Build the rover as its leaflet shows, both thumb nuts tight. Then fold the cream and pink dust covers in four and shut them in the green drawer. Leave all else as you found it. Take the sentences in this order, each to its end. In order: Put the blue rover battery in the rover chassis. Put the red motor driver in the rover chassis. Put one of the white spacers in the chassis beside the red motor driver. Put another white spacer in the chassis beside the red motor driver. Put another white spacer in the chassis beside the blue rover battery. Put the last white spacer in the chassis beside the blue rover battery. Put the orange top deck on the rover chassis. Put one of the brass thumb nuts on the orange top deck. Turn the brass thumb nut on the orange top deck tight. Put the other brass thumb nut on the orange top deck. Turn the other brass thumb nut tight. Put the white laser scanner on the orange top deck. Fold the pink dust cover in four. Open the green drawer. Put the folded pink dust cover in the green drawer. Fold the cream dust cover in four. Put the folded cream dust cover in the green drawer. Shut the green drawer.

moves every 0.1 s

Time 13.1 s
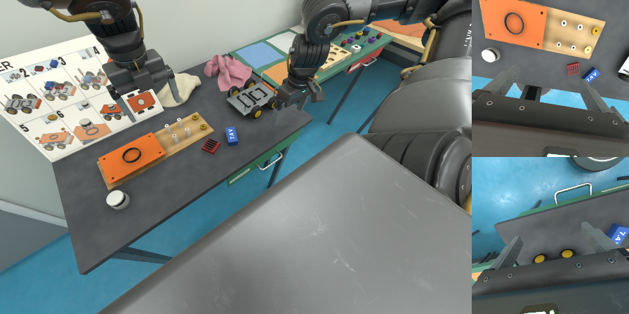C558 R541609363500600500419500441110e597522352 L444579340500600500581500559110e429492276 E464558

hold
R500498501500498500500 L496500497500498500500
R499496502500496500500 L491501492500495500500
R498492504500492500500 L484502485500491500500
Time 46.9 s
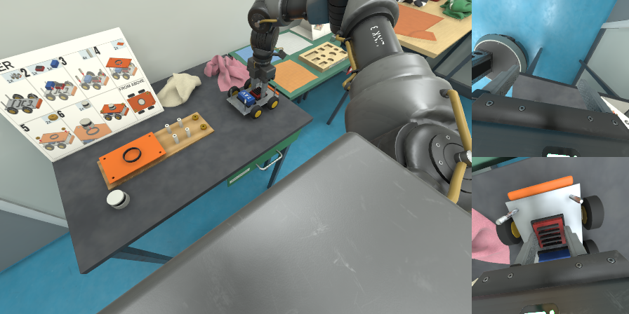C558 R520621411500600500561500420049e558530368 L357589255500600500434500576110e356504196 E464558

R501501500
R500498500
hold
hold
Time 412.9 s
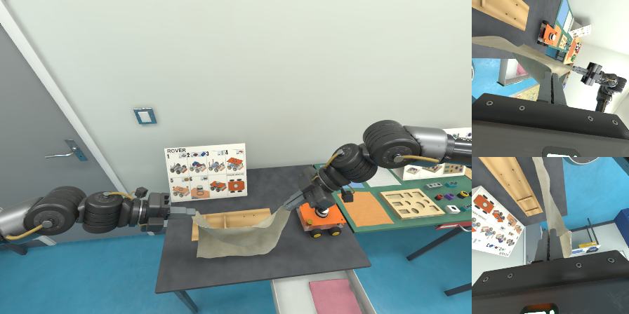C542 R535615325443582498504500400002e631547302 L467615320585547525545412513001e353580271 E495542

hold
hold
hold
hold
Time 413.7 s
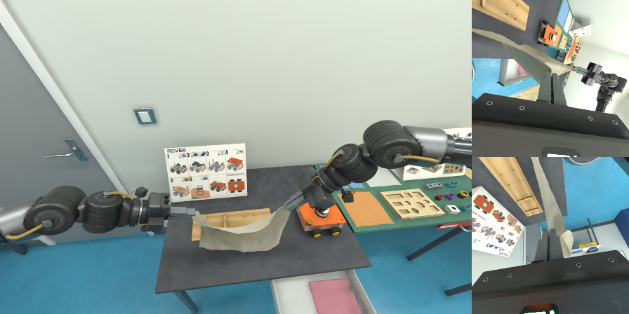C542 R535615325443582498504500400002e631547302 L467615320585547525545412513001e354580271 E495542

hold
hold
hold
hold
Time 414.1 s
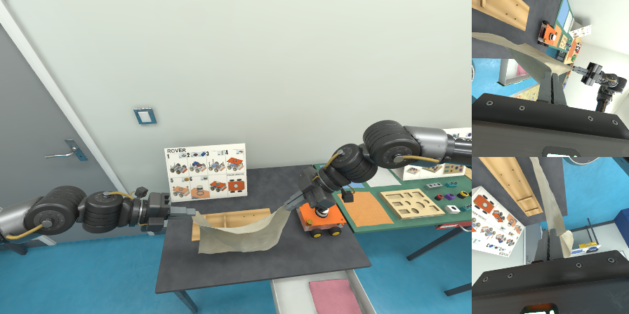C542 R535615325443582498504500400002e631547302 L467615320585547525545412513001e353580271 E495542

hold
hold
hold
hold
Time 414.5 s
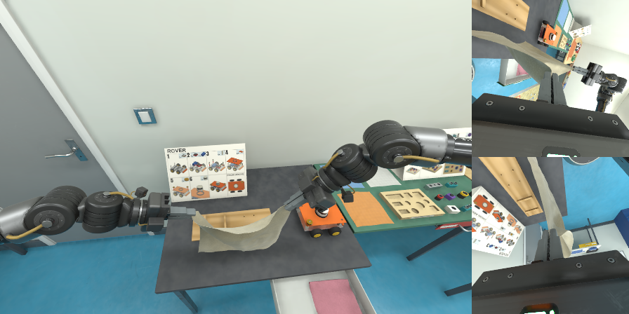C542 R535615325443582498504500400002e631547302 L467615320585547525545412513001e353580271 E495542

hold
hold
hold
hold
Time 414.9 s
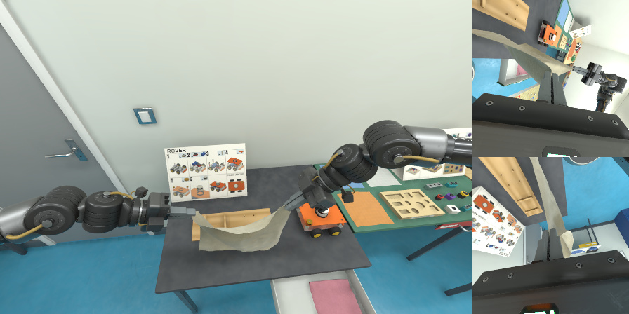C542 R535615325443582498504500400002e631547302 L467615320585547525545412513001e353580271 E495542

hold
hold
hold
hold
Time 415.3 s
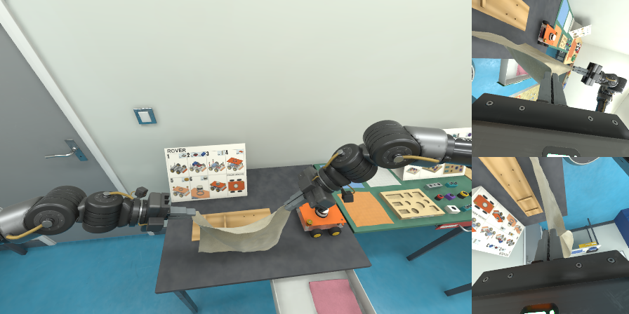C542 R535615325443582498504500400002e631547302 L467615320585547525545412513001e353580271 E495542

hold
hold
hold
hold
hold
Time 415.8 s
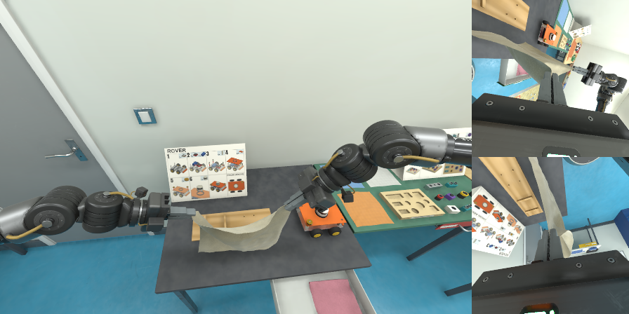C542 R535615325443582498504500400002e631547302 L467615320585547525545412513001e353580271 E495542

hold
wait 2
R500500499 L500500499
R501501497 L500501497
R501502495 L499502495
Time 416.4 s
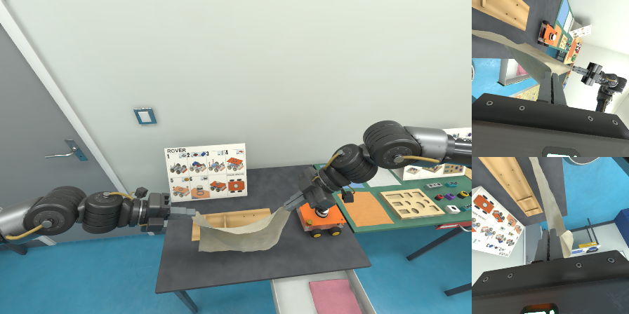C542 R535616324443582498504500400002e631547302 L467615319585547525545412513001e353580271 E495542

R502503493 L499503493
R503503491 L499504490e497497496
R503504490 L499504488500501501500e496497495
R504505488500499500500 L498505486
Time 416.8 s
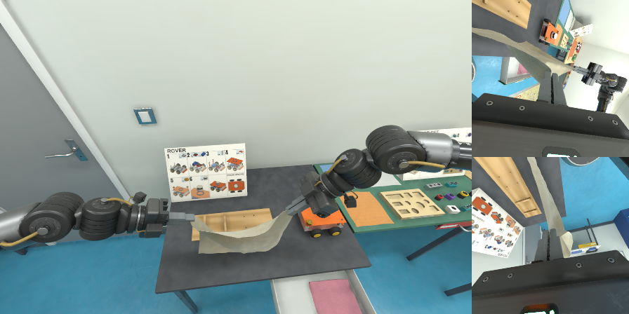C542 R536617321443582498504500400002e633548301 L466617315584547525546412513001e352580269 E495542

R505506486 L498506485
R505507485 L498507483499501500500
R504507485499499500500 L498506484499501501500
R505507485 L498507483
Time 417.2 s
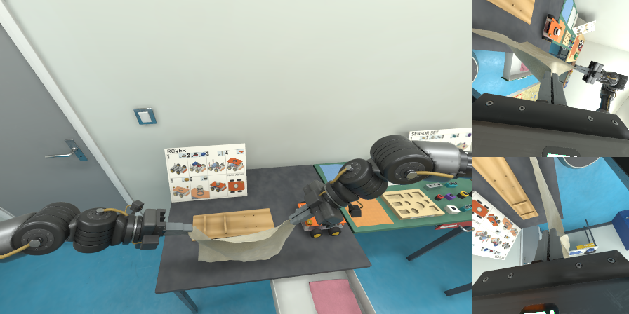C542 R538620316443582497506500400002e635550298 L466620309584548523546412513001e351581265 E495542

R505507485 L498507484500501501500
R505507485500499500500 L498507484
R504506486 L498506484500501501500
R504505487 L498506485
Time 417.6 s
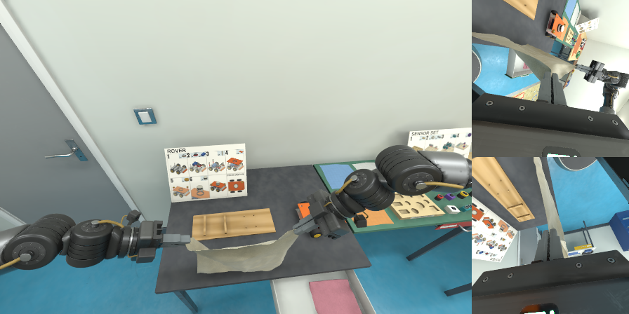C542 R540623309443582496507500400002e638552295 L465623302584549522548413513001e349582261 E495542

R504505488 L499505487
R503504491e503499496 L499504490
R503503493 L499504492
R502502495500499500500 L499503494500501501500
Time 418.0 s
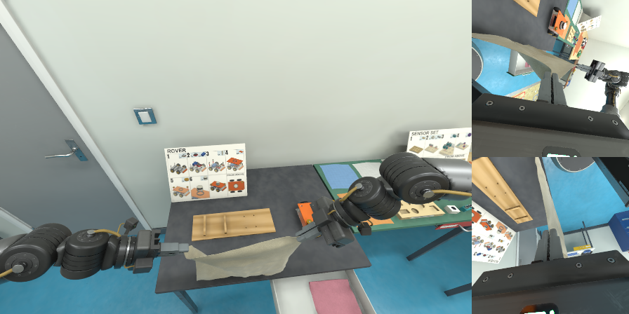C542 R541624306443582496507500400002e639553293 L464624298584549522548413513001e348583258 E495542

R501502496 L499502496
hold
L500500499
hold
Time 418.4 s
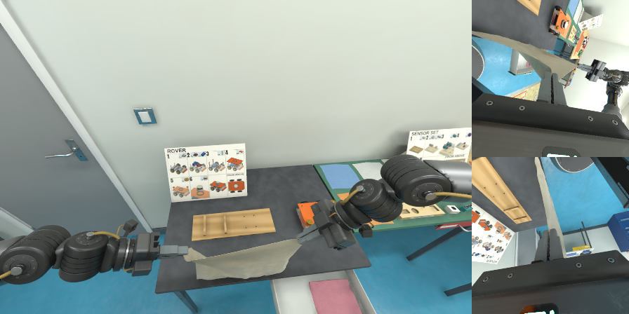C542 R542625304443582495508500400002e639553292 L464625297584550522548413512001e348582258 E495542

hold
hold
hold
hold
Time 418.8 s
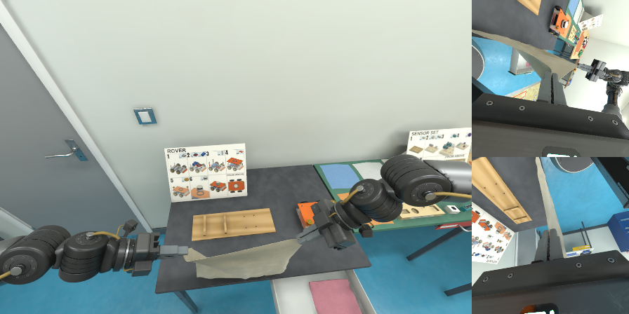C542 R542625304443582495508500400002e639553292 L464625297584550522548413512001e348582258 E495542

hold
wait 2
L500501499
R500501499 L500502497
R500503497 L500503495499500501500
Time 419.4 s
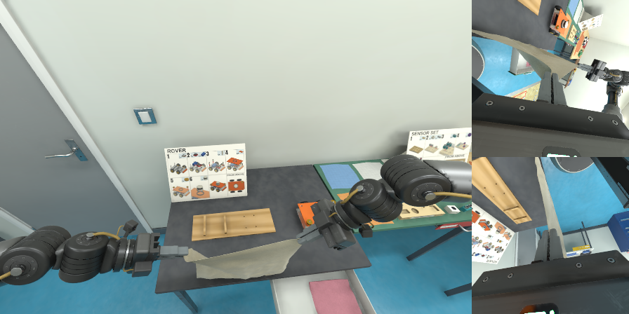C542 R542625304443582495508500400002e639553292 L464625296584550522549413512001e348583258 E495542

R500505496 L500504494499500502500
R501506497 L501506495
R501508498 L501508495500499502500
R500510500 L500509498500499502500
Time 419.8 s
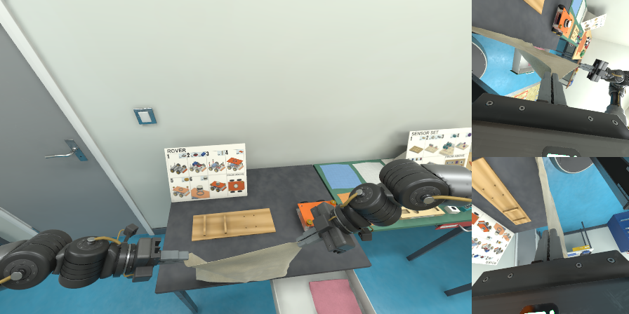C542 R542628303443582495508500400002e640555292 L464628294583552522550415513001e348584257 E495542

R500511503 L500510501499499502500
R500511506 L499512506499499502500
R499512508500499500500 L499513508499498503500
R499513510 L499514510
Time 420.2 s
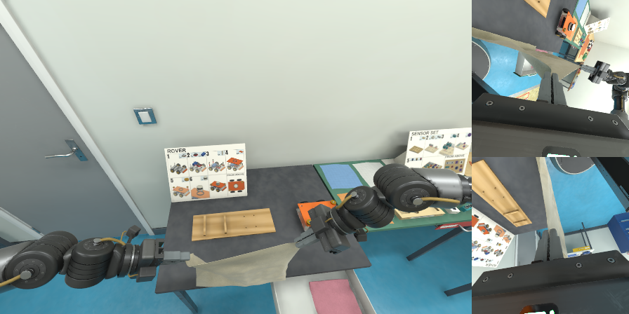C542 R542633305443582495509500400002e639557293 L464632296581555522553416515001e350586258 E495542

R499513511 L499514511499498502500
R499514512 L499513512499497502500
R499514513500499500500 L499513513500497503500
R499514514 L498514514500497503500
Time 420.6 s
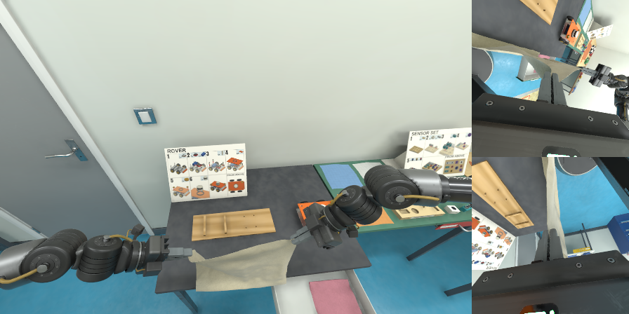C542 R541638310443582494510500400002e636560296 L464638301578557525555418517001e352589261 E495542

R499514515 L498514515499497503500
R499514515 L498514515499497503500e506502510
R499514515 L498514515499497503500
R499514515 L498514515499497503500
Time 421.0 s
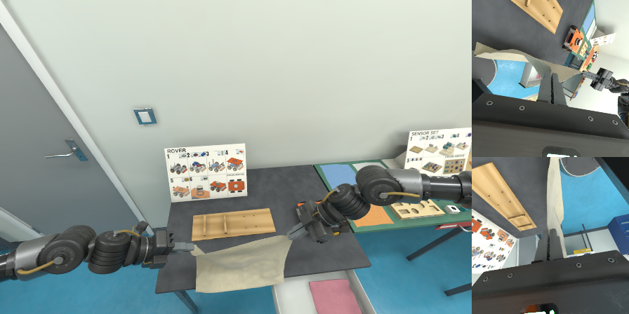C542 R541644316443582494510500401002e633563298 L463644307575561527557421521001e354590264 E495542

R499514514 L499514515499497503500
R500514514 L498514515499497503500
R499514515 L498514515499497503500
R499514515500499500500e490503510 L498514515499497503500
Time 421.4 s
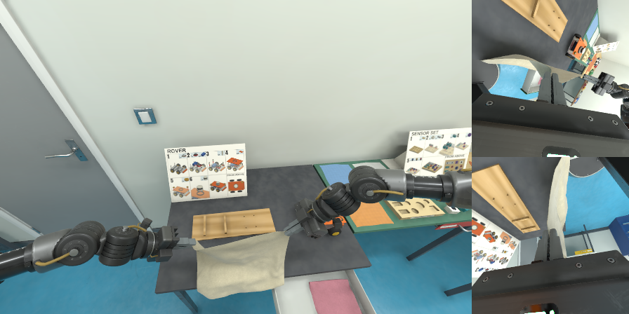C542 R540650322443582494510500401002e630566301 L462650313571564529559423524001e357593267 E495542

R499514515 L498514516499497503500
R499513516 L498514516499497503500
R499513516 L498514515499497503500
R499513516 L499513515499496502500
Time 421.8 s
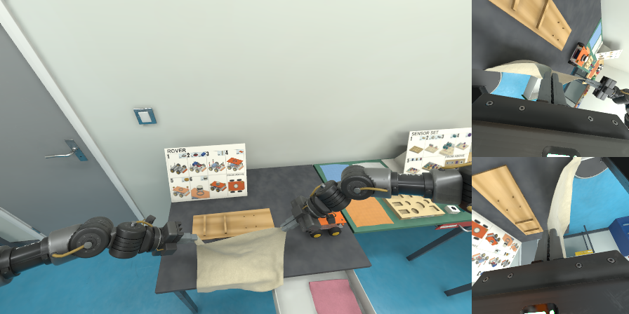C542 R540656329443582493511500401002e626568305 L462656320567567531561426528001e360595270 E495542

R499513516 L499512516499496502500
R499512516 L498512516499496502500
R499512516 L498513516499497502500
R499513516 L498513516499497502500
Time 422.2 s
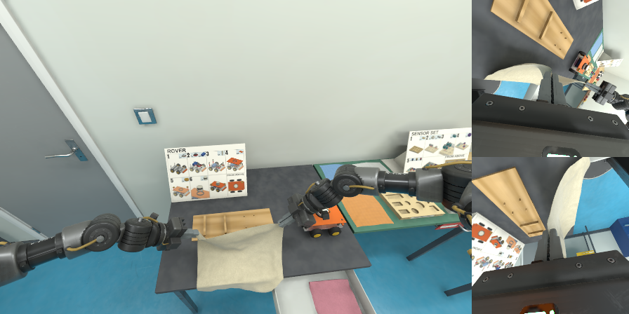C542 R539661336443582493511500401002e622571308 L461661327564569533561428532001e364597273 E495542

R499513516 L499512516499496502500
R499512517 L498512517498496503500
R499512517 L498512516498496503500
R498513516 L498512517499496502500e509502510
